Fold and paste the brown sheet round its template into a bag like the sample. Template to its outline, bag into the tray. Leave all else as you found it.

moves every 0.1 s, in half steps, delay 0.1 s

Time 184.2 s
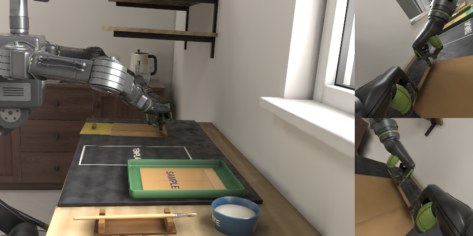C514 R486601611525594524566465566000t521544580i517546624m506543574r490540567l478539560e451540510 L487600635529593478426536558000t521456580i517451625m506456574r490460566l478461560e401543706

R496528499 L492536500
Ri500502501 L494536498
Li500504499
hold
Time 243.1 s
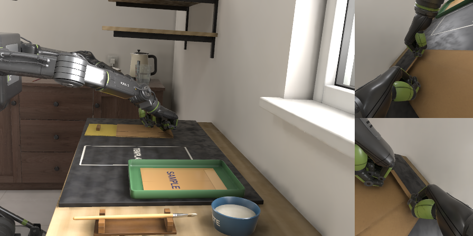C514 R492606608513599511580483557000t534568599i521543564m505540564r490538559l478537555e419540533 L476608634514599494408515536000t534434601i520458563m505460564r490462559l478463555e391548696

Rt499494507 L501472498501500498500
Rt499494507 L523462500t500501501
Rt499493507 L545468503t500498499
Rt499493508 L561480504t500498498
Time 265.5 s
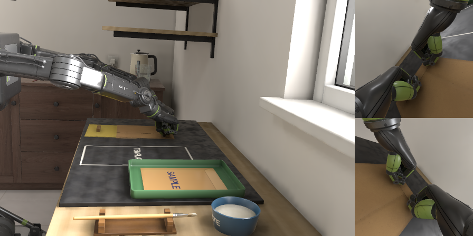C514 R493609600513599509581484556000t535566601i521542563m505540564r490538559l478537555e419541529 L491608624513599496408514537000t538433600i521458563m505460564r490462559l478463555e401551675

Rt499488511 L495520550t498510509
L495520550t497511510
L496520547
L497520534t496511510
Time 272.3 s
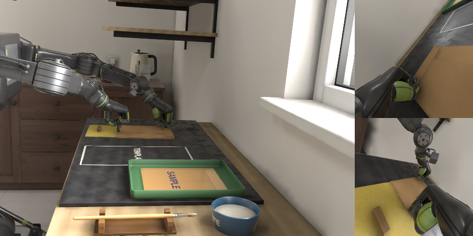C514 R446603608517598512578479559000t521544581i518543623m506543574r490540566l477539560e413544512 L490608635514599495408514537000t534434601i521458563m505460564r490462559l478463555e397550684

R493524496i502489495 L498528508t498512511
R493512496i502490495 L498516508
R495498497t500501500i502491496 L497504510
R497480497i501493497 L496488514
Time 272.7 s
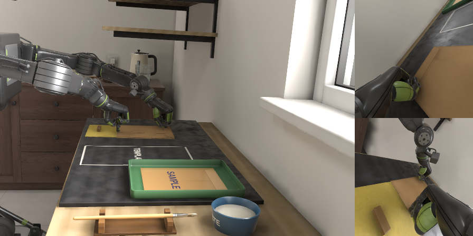C514 R445603608515598512578481559000t521543581i518542623m506543574r490540566l477539560e413543512 L491608635513599495408514537000t534435602i521458563m505460564r490462559l478463555e397550684

R498460499e501466496 L495474519
R496446501i499504501 L493462521t499508506
R496450501i499506502 L493456519t500499499
R498468499i499506502 L496468509t502492493
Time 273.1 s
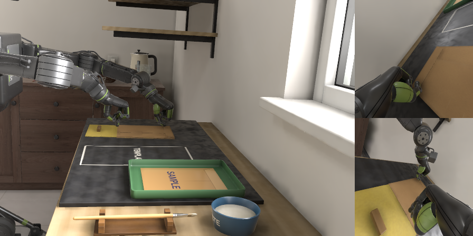C514 R445596607514598510578483559000t521543581i519541622m506543574r490540566l477539560e413538511 L490603639512599497408512537000t533445611i521458563m505460564r490462559l478463555e397547687

R498488499i499505502 Lt502490492
Ri499505502 Lt501492493
Ri500502501
Ri500501500
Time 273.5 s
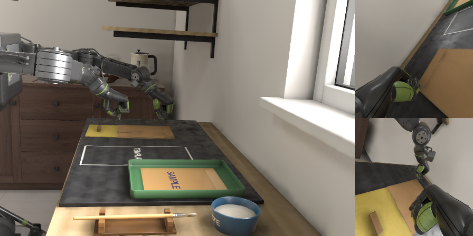C514 R445593607514598510579483559000t521544581i517547624m506543574r490540566l477539560e413536511 L490599640512599497408512537000t534437604i521458563m505460564r490462559l478463555e396545688

Rt500500507i499509502m500500504
Rt498493527i500526505m499503521
Rt496470542i503544503m499525543l501500500 L498498501
Rt495447534i503547497m500549544
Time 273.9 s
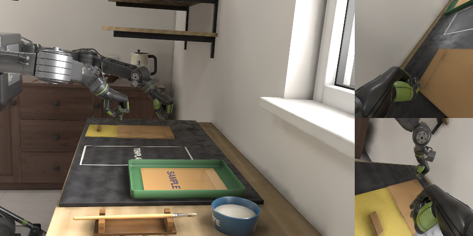C514 R445593607514598510578483559000t520544589i517557627m506543581r490540566l477539560e413536511 L490599640512599497408512537000t534436603i521458563m505460564r490462559l478463555e396545688

Rt496451517i506531496m501558529l501500500
Rt499472502i505517496
Rt500490499i504509498m501520501
Rt500496499
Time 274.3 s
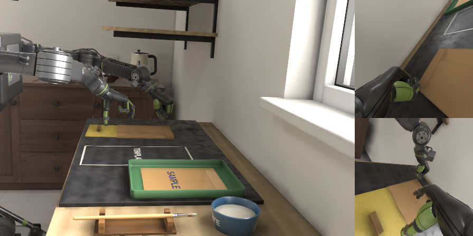C514 R445593607514598510578483560094t515492624i522601626m506600626r490540566l478539560e413536511 L490599640512599497408512537000t534436603i521458563m505460564r490462559l478463555e396545688

hold
hold
hold
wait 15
R480500505499516504500t500516501i500484501m500488499 L482486522497490489500
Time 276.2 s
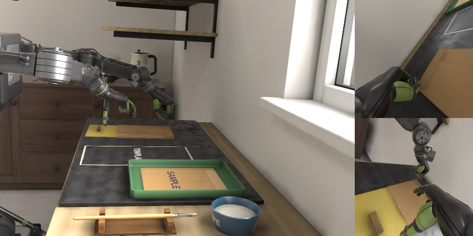C514 R445593607514598510578483559096t515488623i524606624m506606626r490540566l478539560e413536511 L490599640512599497408512537000t534436603i521458563m505460564r490462559l478463555e396545688

R462500511497530510500 L468476545495480478500
R452500516495534511500t500514501i500486501m500489500 L458472557493478473500t500499499
R452500516495534511500t500511500i500488500m500488500 L459474553493478473500
R455500513496536509500t500513500i500487500m500488500e520498559 L462476550492478475500
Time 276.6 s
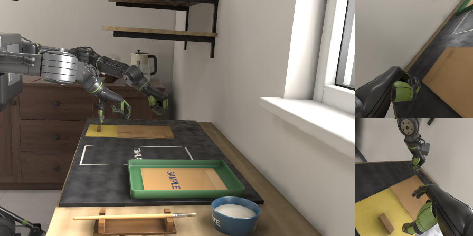C514 R438593609510599506588488545074t515503624i524590625m506595625r490540566l478539560e415537517 L485595648525597497407525526000t534436603i521458563m505460564r490462559l478463555e389544701

R456502509496536509500t500513500i500489500m500488500e517498560 L463474548494478476500
R456502509496534509500t500511500i500488500m500488500e515502560 L463474548494478474500
R458502510496532509500t500509500i500495500m500488500e512504557 L465476547494478476500
R471504507498522508500t500502500i500495500m500495500 L478482529496486484500
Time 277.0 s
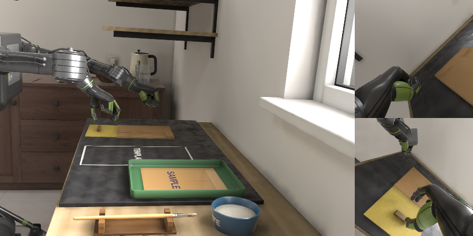C514 R430594611505600502597495524049t515516625i524578625m506582625r490540566l478539560e419537529 L479590657541591497410541511000t534436603i521458563m505460564r490462559l478463555e377550712

R485510502499512504500t500503500m500495500
R494508498499504502500t500502500i500496500m500499500
Rt500510498i499494499m500495499r500500498l501500498 L501498496
Rt500504499i500498499m500498499r500500499l501500500
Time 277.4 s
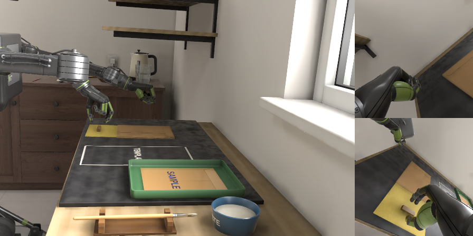C514 R424596612500600500600500510035t515522625i524571626m506572625r490540566l478539560e420538535 L476588663550587498413550502000t534436603i521458563m505460564r490462559l478463555e373553715

Rt500499500i500502500m500499500r500500501
R499500498r500500501l500500501
R500514494500498500500 L499498498
R501528490500496500500
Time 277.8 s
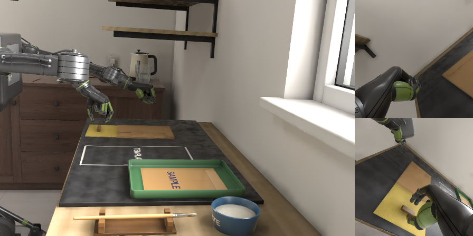C514 R424596612500600500600500510031t515524624i524570625m506570625r490540566l479539560e420538535 L476588663550587498413550502000t534436603i521458563m505460564r490462559l478463555e373553715

R500532492500496500500
R499526496
R499514498
hold
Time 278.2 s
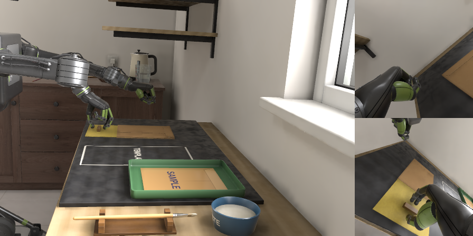C514 R425601611500600500599500512032t515523624i524571625m506571625r490540566l479539560e419542533 L476588663550587498413550502000t534436603i521458563m505460564r490462559l478463555e373553715

hold
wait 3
R499500498
hold
R499502498
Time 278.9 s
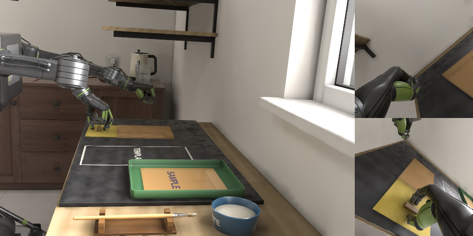C514 R425603611500600500599500512032t515523624i524571625m506571625r490540566l479539560e419542533 L476588663550587498413550502000t534436603i521458563m505460564r490462559l478463555e373553715

Rt500505500i500495500m500496500
hold
Rt500505500i500495500m500496500
Rt500505500i500495500m500496500
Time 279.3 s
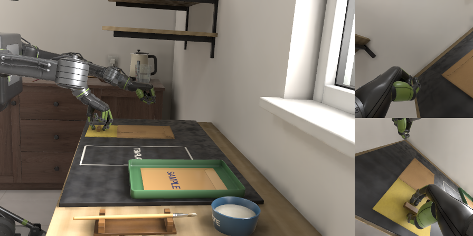C514 R425603611500600500599500512025t515527624i524567625m506567625r490540566l479539560e419543533 L476588663550587498413550502000t534436603i521458563m505460564r490462559l478463555e373553715

R498502499i500495500m500496500
Rt500505500i500494500m500496500
R499500498t500505500i500494500m500495500
R499500498t500506500i500494500
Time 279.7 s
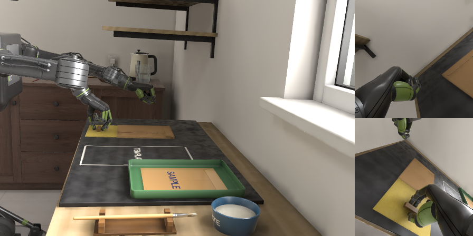C514 R425603611500600500599500512017t515530625i524562626m506563625r490540566l479539560e419543533 L476588663550587498413550502000t534436603i521458563m505460564r490462559l478463555e373553715

Rt500506499i500493499m500495500
Rt500501499i500499499m500495500
Rt500505498i499496498m500499499
Rt501514496i498493498m500496498r500500498l500500498
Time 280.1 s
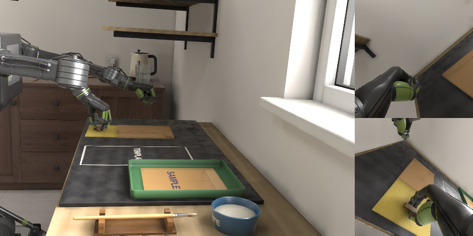C514 R425603611500600500599500512011t515532625i525559626m506559626r490540566l479539560e419543533 L476588663550587498413550502000t534436603i521458563m505460564r490462559l478463555e373553715

Rt502523493i498489497m499492496r500500497l501500497
Rt502524491i497487496m499490495r500500497
Rr500500497l501501497
Ri497487495m500490495r500500497
Rt503523491l501500498
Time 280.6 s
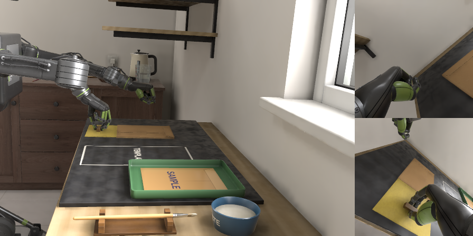C514 R425603611500600500599500512009t515535624i523558626m506559625r490540562l479539556e419543533 L476588663550587498413550502000t534436603i521458563m505460564r490462559l478463555e373553715

Rr500500497l500500498
hold
Rr500501497l500500498
hold
Rr500501498l500501498
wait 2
R499484498r500501499l500501499
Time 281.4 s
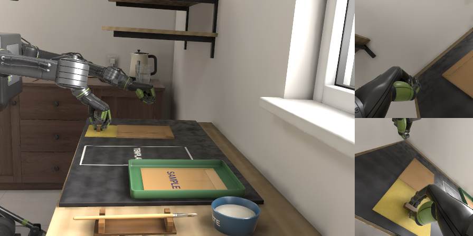C514 R425603611500600500599500512009t515535624i523558626m507559625r490541557l479540552e419543533 L476588663550587498413550502000t534436603i521458563m505460564r490462559l478463555e373553715

R499468498
R498450499
R498438499r499502499
R500432500
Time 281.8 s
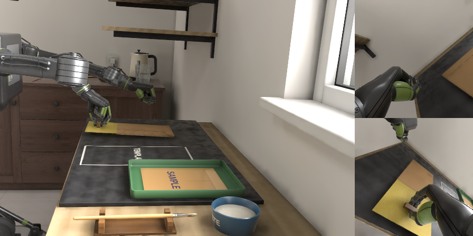C514 R425597611500600500599500512009t515535624i523558626m507559625r490542556l478541551e420540533 L476588663550587498413550502000t534436603i521458563m505460564r490462559l478463555e373553715

R500438500e499460496
R499456498
R499476498
R498488499
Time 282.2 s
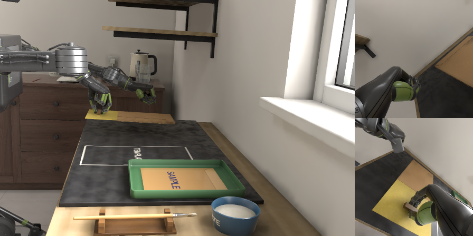C514 R425586611500600500599500512009t515535624i523558626m507559625r490543556l478541551e419533533 L476588663550587498413550502000t534436603i521458563m505460564r490462559l478463555e373553715

R498496499
hold
hold
hold
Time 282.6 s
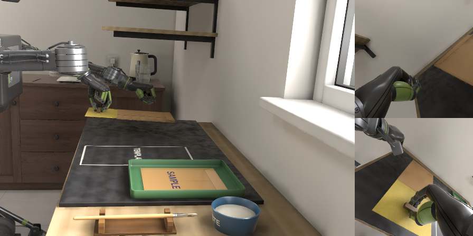C514 R425584611500600500599500512009t515535624i523558626m507559625r490543556l478541551e419532533 L476588663550587498413550502000t534436603i521458563m505460564r490462559l478463555e373553715

R512498455e492494450
R525498411e478496401
R533498391502500499500e463500379
R529502390502500501500e452506382
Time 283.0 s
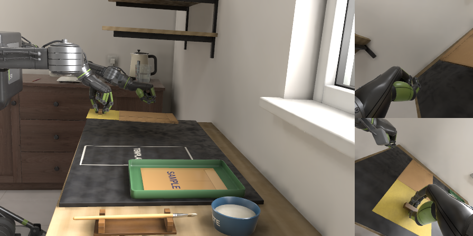C514 R428584599500600500599500512009t515535624i523558626m507559625r490543556l478541551e417531523 L476588663550587498413550502000t534436603i521458563m505460564r490462559l478463555e373552715

R530496394e444504390
R529496398e437506395
R531498397500500500500e430506405
R531496397e425506414
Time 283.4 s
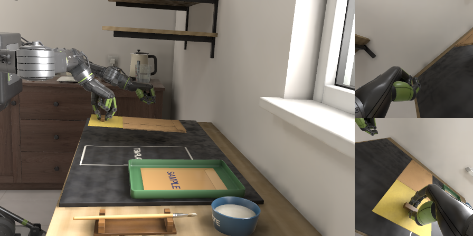C514 R435585579499600501599500512009t515535624i523558626m507559625r490543556l478541551e405532498 L476588663550587498413550502000t534436603i521458563m505460564r490462559l478463555e373552715

R529496396e423506424
R529496398502500501500e421506432
R529498398t504523491i498487495m499489494e422504442
R529498398
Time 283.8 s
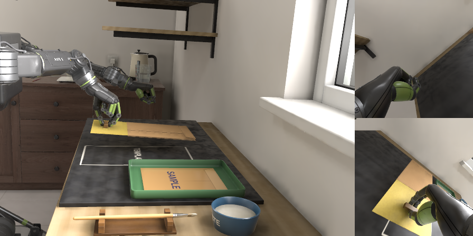C514 R442584555498600502599501512009t515535624i523558626m507559625r490543556l478541551e388534481 L476588663550587498413550502000t534436603i521458563m505460564r490462559l478463555e373552715

R531498397
R531496398
R529498398
R529498398501500498500
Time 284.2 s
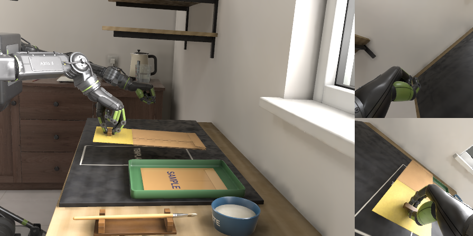C514 R449584532498600502599501512008t515535624i524558626m507559625r490543556l478541551e374535473 L476588663550587498413550502000t534436603i521458563m505460564r490462559l478463555e373553715

R529498398502500501500
R527500397
R522504398
R520510398
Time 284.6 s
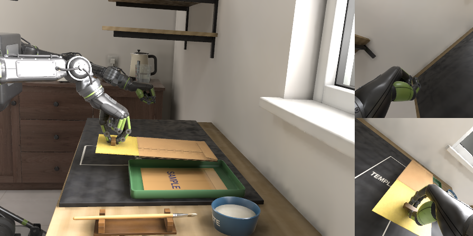C514 R456585510498600504599502512008t515535624i524558626m507559625r490543556l478541551e365536469 L476588663550587498413550502000t534436603i521458563m505460564r490462559l478463555e373553715

R516514399
R511518404
R506514437
R503508474
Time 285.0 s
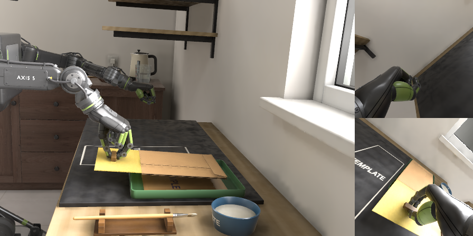C514 R460589489498600504599502512008t515535624i524558626m507559625r490543556l478541551e362537468 L476588662550587498413550502000t534436603i521458563m505460564r490462559l478463555e373553715

R499504498
hold
hold
hold
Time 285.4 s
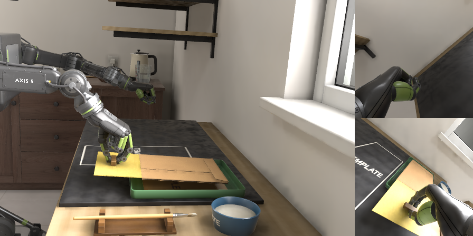C514 R460590488498600503599502512008t515535624i524558626m507559625r490543556l478541551e362537468 L476588663550587498413550502000t534436603i521458563m505460564r490462559l478463555e373553715

hold
hold
R499494504
R499492504
hold
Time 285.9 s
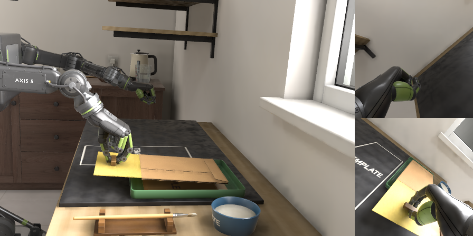C514 R460590488498600503599502512008t515535624i524558626m507559625r490543556l478541551e362537468 L476588663550587498413550502000t534436603i521458563m505460564r490462559l478463555e373553715

hold
hold
hold
R499512502
R500526500498500501500
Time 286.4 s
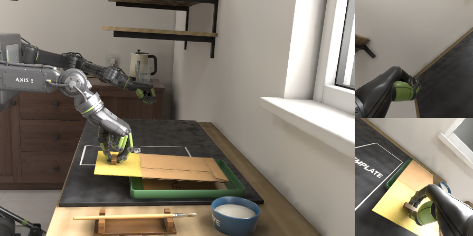C514 R460590488498600503599502512008t515535624i524558626m507559625r490543556l478541551e362537468 L476588662550587498413550502000t534436603i521458563m505460564r490462559l478463555e373553715

R496526499
R490516499
R482508497
R476502498
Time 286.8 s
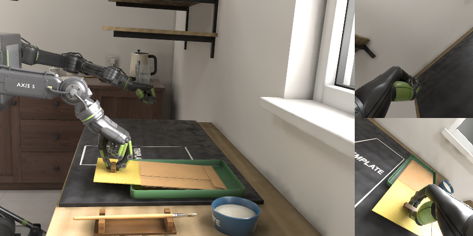C514 R460595488497600502599503512008t515535624i524558626m507559625r490543556l478541551e362538468 L476588663550587498413550502000t534436603i521458563m505460564r490462559l478463555e373553715

R471498499
R472496497500498500500
R472496497
R471496499t505523491
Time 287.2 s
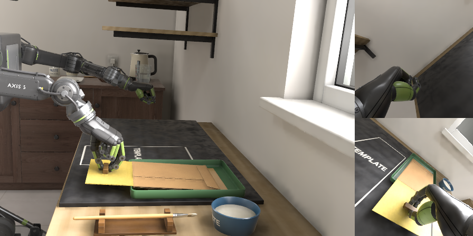C514 R455596487497600502599502512008t515535624i524558626m507559625r490543556l478541551e357538467 L476588662550587498413550502000t534436603i521458563m505460564r490462559l478463555e373553715

R471496499
R474496497
R478496496
R484496500
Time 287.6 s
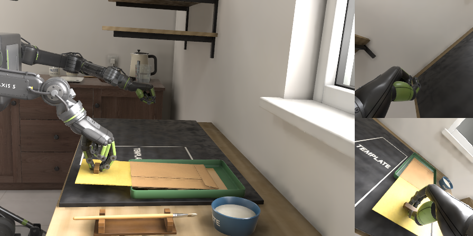C514 R450596486497600502599503513008t516535624i524558626m507559625r490543556l478541551e352537466 L476588663550587498413550502000t534436603i521458563m505460564r490462559l478463555e373553715

hold
hold
R498496501
hold
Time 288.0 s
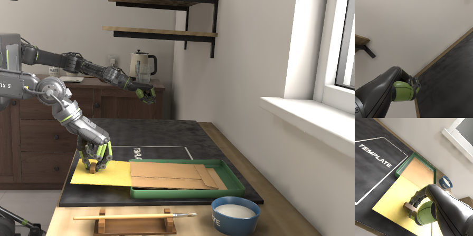C514 R447596485497600502599503513008t516535624i524558626m507558624r490543556l478541551e350537466 L476588663550587498413550502000t534436603i521458563m505460564r490462559l478463555e373553715

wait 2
R472494497
R446494494t503523491m498489495
R434492491e438504498 Le501500498
R434492491499500502500
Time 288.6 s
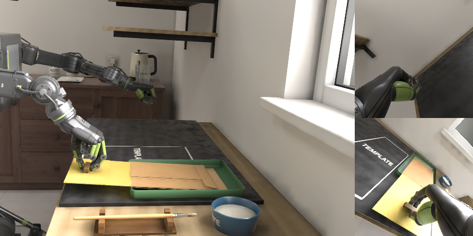C514 R443595485497600502599503513008t516535624i524558626m507558624r490543556l478541551e344537466 L476588662550587498413550502000t534436603i521458563m505460564r490462559l478463555e373553715

R437494494m500490495
R436496493
R436492492
R436492492499500502500
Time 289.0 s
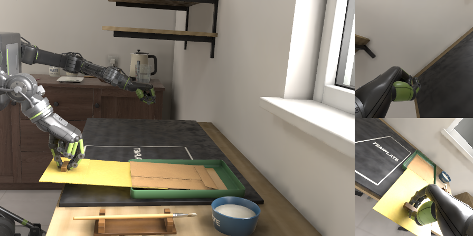C514 R428594483496600502599503513008t516535624i524558626m505558625r490543556l478541551e331537466 L476588662550587498413550502000t534436603i521458563m505460564r490462559l478463555e373553715

R440492493
R442494493501500502500e446506515
R446494494501500502500
R450492493499500502500
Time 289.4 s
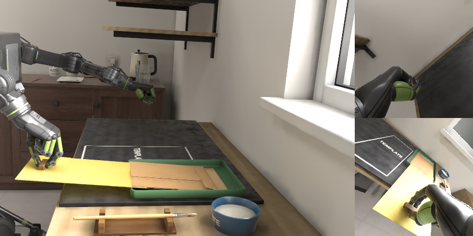C514 R415593480495600502599505513008t516535624i524558626m506558625r490543556l478541551e318537469 L476588663550587498413550502000t534436603i521458563m505460564r490462559l478463555e373553715

R454492494499500502500
R458492495
R462492496499500502500
R466494497e469504515
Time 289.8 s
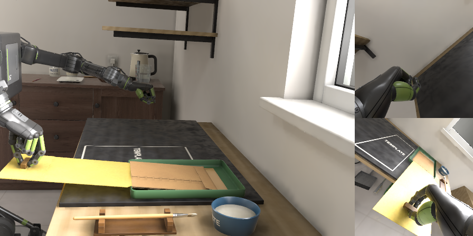C514 R405592479494600502599505513008t516535624i524558626m506558625r490543556l478541551e308537473 L476588662550587498413550502000t534436603i521458563m505460564r490462559l478463555e373553715

R468494498e471506515
R468494498t502522491e473504516
R476494498
R485496500
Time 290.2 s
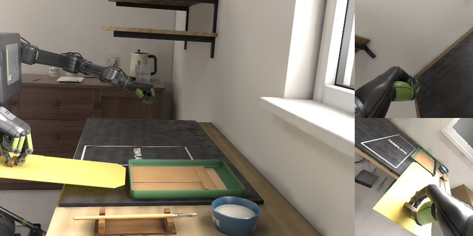C514 R398591478494600502599506513009t515535624i524558626m506559625r490543556l478541551e301538476 L476587662550587498413550502000t534436603i521458563m505460564r490462559l478463555e373553715

hold
hold
R500498500
hold
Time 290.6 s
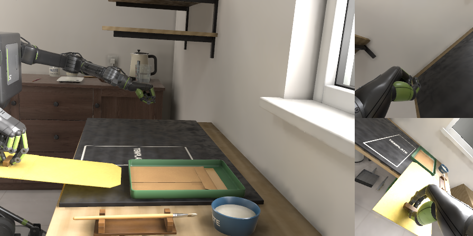C514 R396591477493600502599506513009t515535624i524558626m506559625r490543556l478541551e300538477 L476588662550587498413550502000t534436603i521458563m505460564r490462559l478463555e373553715

R503496505501500498500
R525490517501498488500
R551486528501496480500
R575488536502496484500
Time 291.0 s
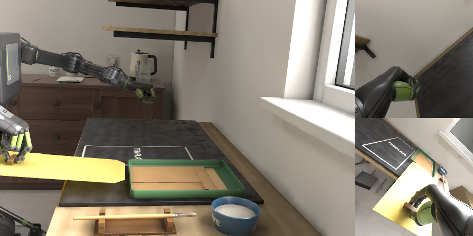C514 R399590479499600502599501514009t515535624i524558626m506559625r490543556l478541551e300538477 L476587662550587498413550502000t534436603i521458563m505460564r490462559l478463555e373553715

R589492538e578504463
R597496540e599498460
R599496540e602494467
R596496544e606494474
